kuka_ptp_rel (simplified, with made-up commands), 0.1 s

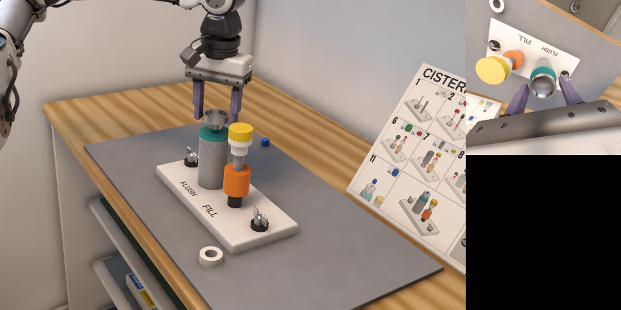R joints -63 109 79 116 68 91 -91, 658 12 176, 0 0 -100, -59 81 0, 59. Torso joints 598. Base. Camera 161 -782 595, 50 73 -47, 84 -53 7

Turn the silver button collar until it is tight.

PTP_REL {A1 -0.10, A2 0.32, A3 0.09, A4 -0.10, A5 -0.32, A6 -0.27, A7 -11.60}
SET_torso({t1 -1.0})
